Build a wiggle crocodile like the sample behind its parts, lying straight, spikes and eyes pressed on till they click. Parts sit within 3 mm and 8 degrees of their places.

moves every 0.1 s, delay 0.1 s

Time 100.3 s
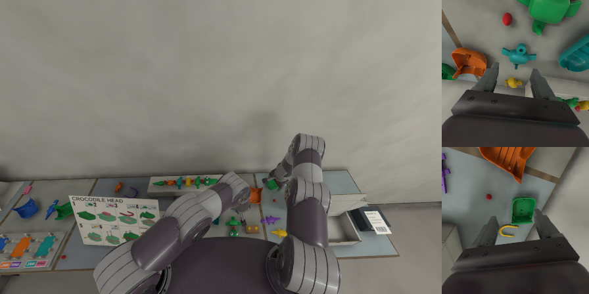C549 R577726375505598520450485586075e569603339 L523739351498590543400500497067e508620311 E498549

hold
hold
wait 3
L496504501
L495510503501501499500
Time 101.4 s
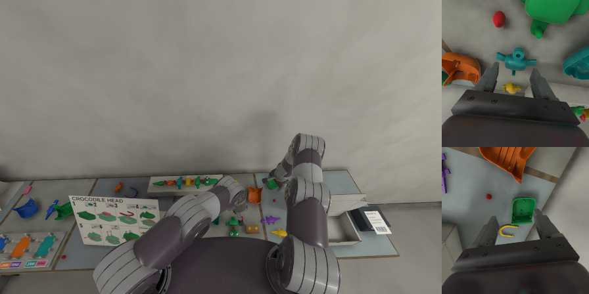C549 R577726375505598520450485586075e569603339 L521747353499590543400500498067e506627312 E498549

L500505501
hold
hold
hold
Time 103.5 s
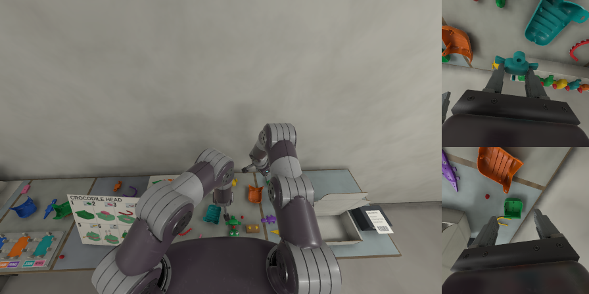C549 R557709381529595511448506585075e544592341 L501715350501590544400501499044e496596316 E498549

R452495508496501510500 L454474491e470474508
R452498509497501511500 L454475491
R452500509498502512500 L455475491
R452501508498502512500 L457477490500500501500
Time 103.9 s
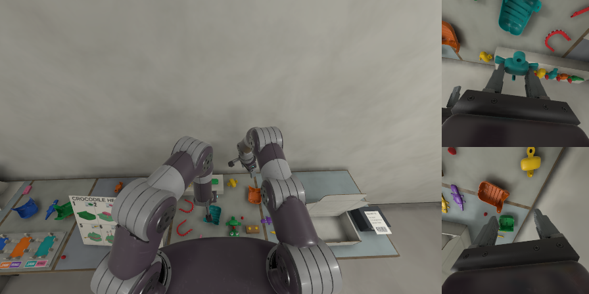C549 R536710385517599503449506586075e535596341 L482707346501590544400501499044e483586318 E498549

R454499508498501512500 L461477492
R463499506498501510500 L470483493
R475499504499501507500 L481489496
R489499503500501504500 L491495498
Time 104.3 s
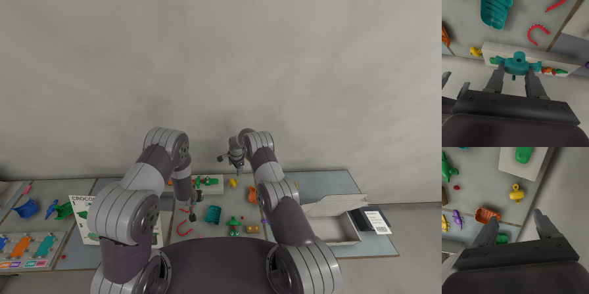C549 R520710387503600500450502587075e530601340 L469699343501590544400501499044e469577318 E498549

L498498498
R501499499
hold
hold
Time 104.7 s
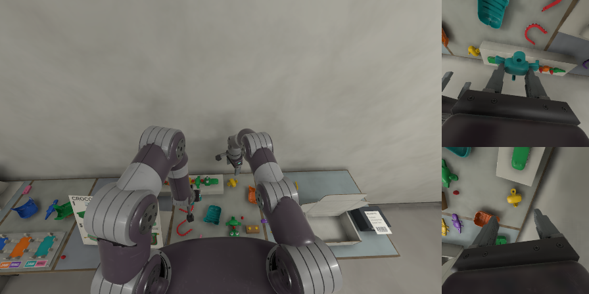C549 R516710388500600500451500587075e529602340 L466698343500590544400500499044e466576317 E498549

hold
R501500499
L501500499
hold
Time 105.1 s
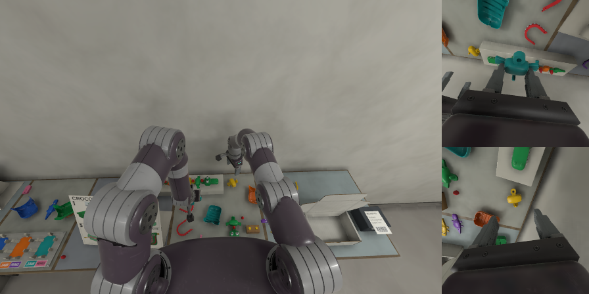C549 R517710388500600500451500587075e529603340 L466698343500590544400500499044e467576318 E498549

hold
L500499499
R500499498
R500501498 L500501499
R500506499e500508500 L500506499e501507501
R500513499e500515500 L500513499e501514501
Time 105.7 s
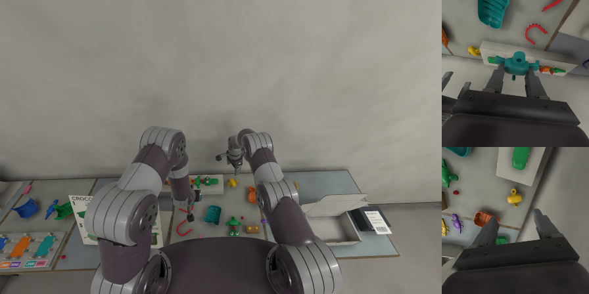C549 R517710388500600500451500587075e529603340 L467698343500590544400500499044e467577318 E498549

R501519499e501521500 L500519499e501521502
R500524499e501526500 L500524500e501526502
R500524499e500526500 L500524499e500526501
R500520499e500522500 L500521499e500522500
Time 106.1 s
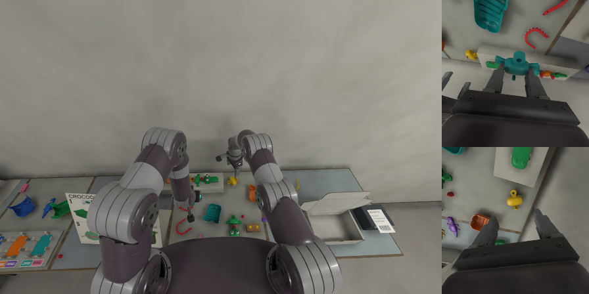C549 R517712388500600500451500587075e529604340 L467700343500590544400500499044e467578319 E498549

R500516499e500519500 L500517499e500519500
R500517499e500520500 L500517499e500518500
R500517499e501520500 L500516499e500518500
R500518499e500521500 L500518499e500520500
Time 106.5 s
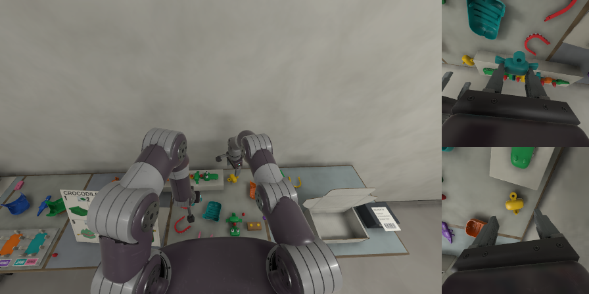C549 R517712388500600500451500587075e529606340 L467700343500590544400500499044e467580319 E498549

R500520499e500522500 L500521499e501522501
R500517499e500519500 L500518499e501519500
R500514499e501516500 L500513499e500515500
R500513499e501516500 L500513498e500514500
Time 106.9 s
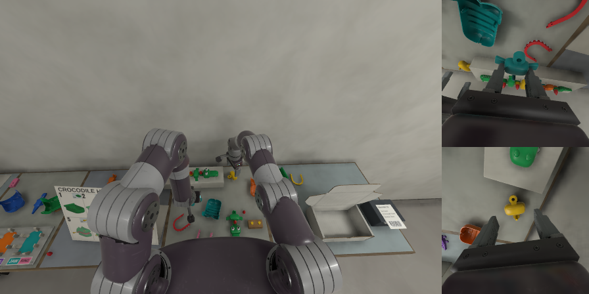C549 R517713388500600500451500587075e529605340 L467701343500590544400500499044e467579319 E498549

R500513499e501516500 L500513499e500515499
R500509499e500512499 L500509500e499511497
hold
hold
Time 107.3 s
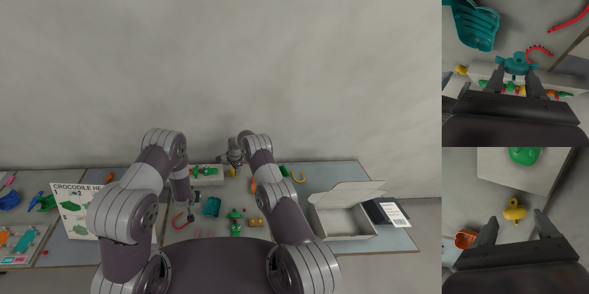C549 R517711388500600500451500587075e529604340 L467699343500590544400500499044e467577318 E498549

hold
hold
hold
hold
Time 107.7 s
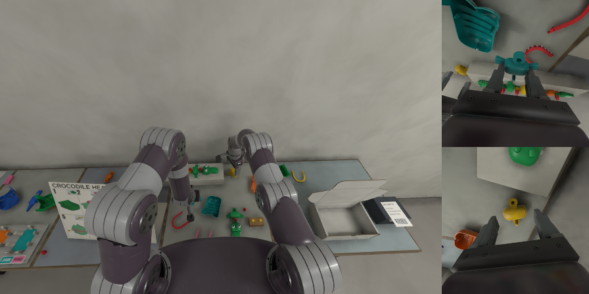C549 R517710388500600500451500587075e529603340 L467698343500590544400500499044e467577318 E498549

hold
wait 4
R500504498
R500510497500501500500
R501518498500502500500
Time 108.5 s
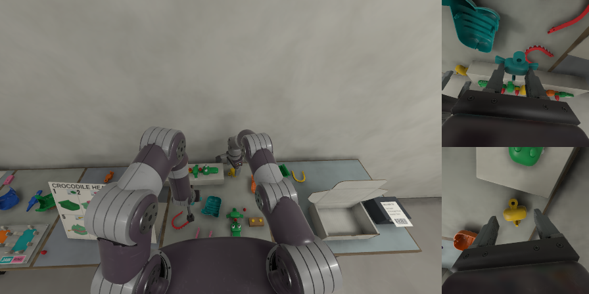C549 R517712388500600500451500587075e529604340 L466698343500590544400500499044e467577318 E498549

R503522500
R504519500
R504513500
R503506500
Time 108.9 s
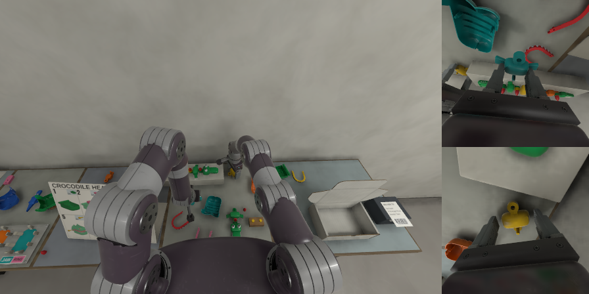C549 R517720388500600500453500588075e530612341 L466698343500590544400500499044e467577318 E498549

R501501500
hold
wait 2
R500499499500501500460
R500499499500501500460
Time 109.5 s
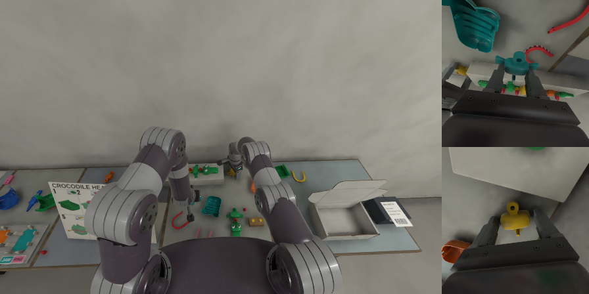C549 R518721388500600500453500588075e530614341 L466698343500590544400500499044e467577318 E498549

R500499499500500500460
R500499499500500500490
R500495499500500500490
R500489498500499500490
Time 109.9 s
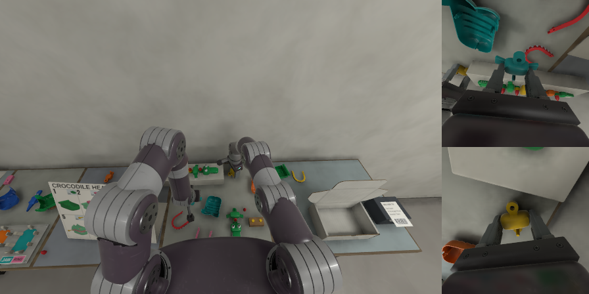C549 R518721388500600500453500588057e530614341 L466698343500590544400500499044e467577318 E498549

R500482495501497500500
R500477491500494500500
R500478484500489500500
R499484478499484500500
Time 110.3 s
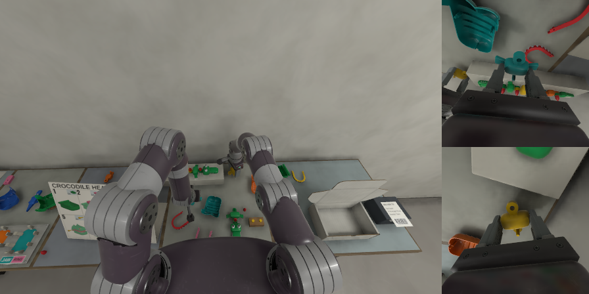C549 R518715387500600501449499586057e530605341 L466698343500590544400500499044e467577318 E498549

R499490475499482500500
R499493474499481500500
R499496473500481500500
R499498472500481500500
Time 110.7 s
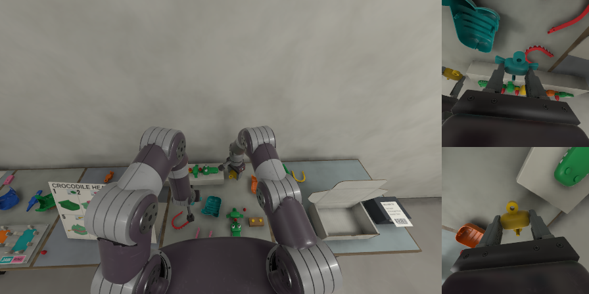C549 R518710377500600500429500570057e529594339 L466698343500590544400500499044e467577318 E498549

R499499472499481499500
R499499473499481499500
R499500473500481500500
R499500472500481500500
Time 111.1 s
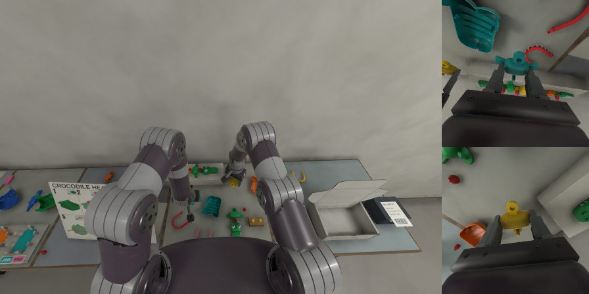C549 R518709365500600500412500547057e527588337 L466698343500590544400500499044e467577318 E498549

R500501472500480500500
R499502473500480500500
R499503474499482500500
R499504475499483500500
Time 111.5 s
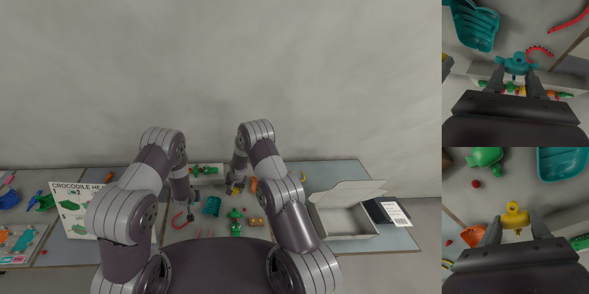C549 R518710354500600501402500519057e525585335 L466698343500590544400500499044e467577318 E498549

R500505479500485500500
R500503485500489500500
R500501491500494500500
R500500496500498500500
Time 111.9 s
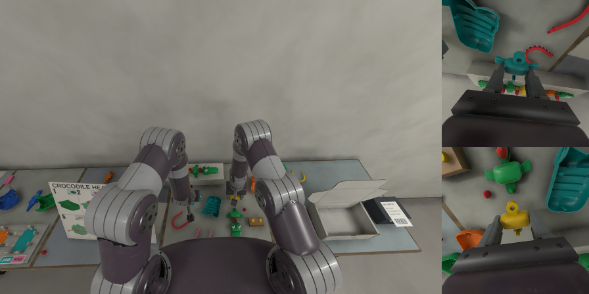C549 R518712345500600500400500497057e523585334 L467698343500590544400500499044e467577318 E498549

hold
hold
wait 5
R499499497
R499499494
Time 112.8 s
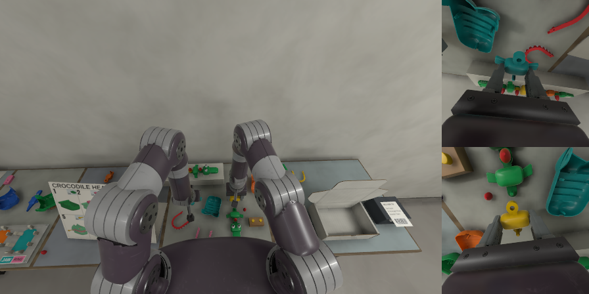C549 R518712344500600500400500495057e522585334 L466698343500590544400500499044e467577318 E498549

R499500492
R499501489
R499504490
R500506494500500501500
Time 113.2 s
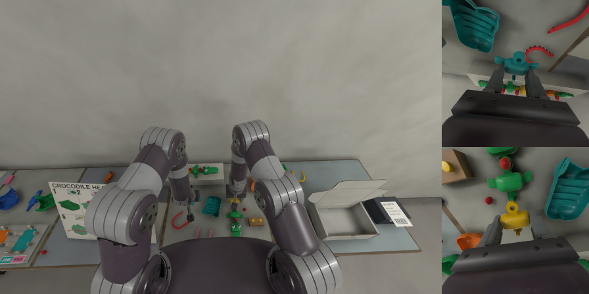C549 R518713341500600500400500495057e521585334 L466698343500590544400500499044e467577318 E498549

R500508497
R500509498
R500510499
R499510500
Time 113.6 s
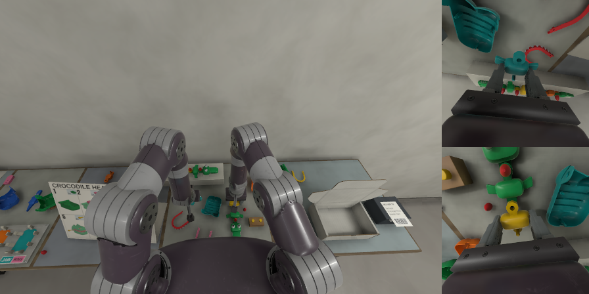C549 R517716340499600500400499495057e520588335 L466698343500590544400500499044e467577318 E498549

R499508500
R499506499
R499504499
R500502499e507506480
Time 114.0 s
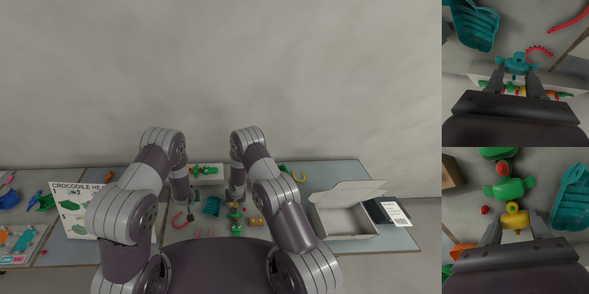C549 R517720340499600500400499495057e520592335 L467698343500590544400500499044e467577318 E498549

Re507504480
Re507503480
Re507504480
Re507504480
Re507504480
Re507504480
Re507504480
Re507504480
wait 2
R500500499500500500514
hold
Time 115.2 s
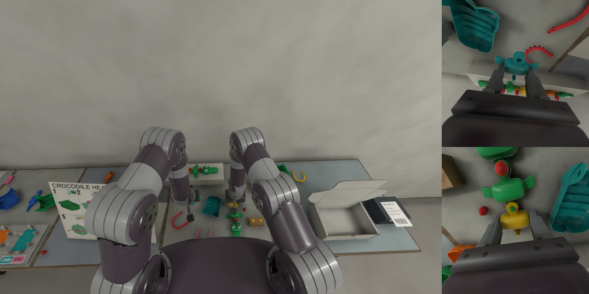C549 R517721340499600500400499495057e520593336 L467698343500590544400500499044e467577318 E498549

hold
hold
R501498499
R501493499
R501488498501500500500
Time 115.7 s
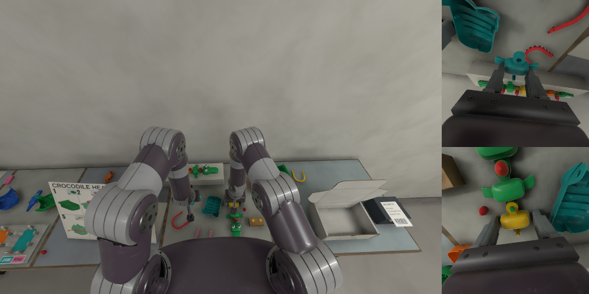C549 R517721340499600500400499495071e520593336 L467698343500590544400500499044e467577318 E498549

R502481497503501500500
R504476496506502500500
R509478494509504500500
R514484490512506500500
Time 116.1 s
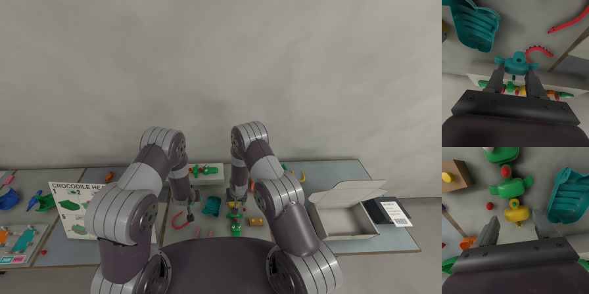C549 R518712339499600507400499497071e520586333 L467698343500590544400500499044e467577318 E498549

R517491488515507499500 L501499499
R518496487515507499500
R518499487514507499500
R516500488513506499500
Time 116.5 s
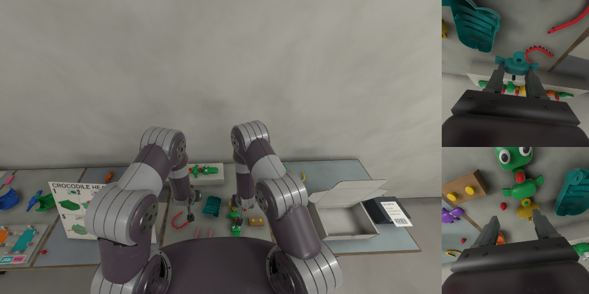C548 R526709334501596527400499507071e520584332 L467698343500590544400500499044e467577318 E498549

R512501491510504499500
R508501494507503499500
hold
hold
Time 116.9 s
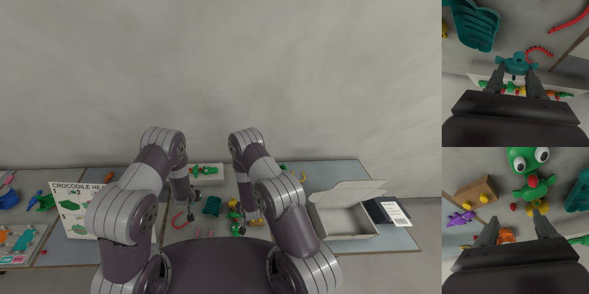C549 R531709331505592539401499513071e519591333 L467698343500590544400500499044e467577318 E498549

R500500499
hold
hold
hold
R501504501500500500460
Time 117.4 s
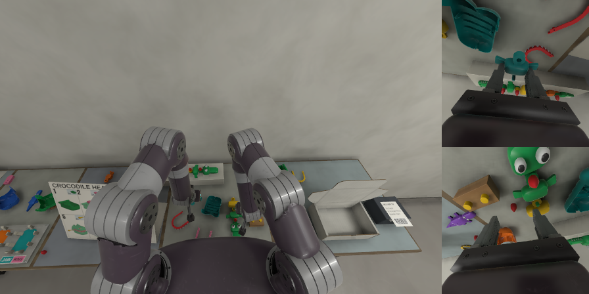C549 R531709331505592540401500513071e518592333 L467698343500590544400500499044e467577318 E498549

R502509503500500500460
R503515505500500500476
R502519506
R502517505
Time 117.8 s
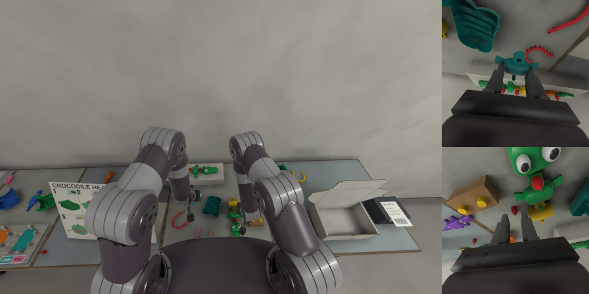C548 R532715333505592539401500513027e520596334 L467698343500590544400500499044e467577318 E498549

R501513504
R500509502
R500505500
R500503499
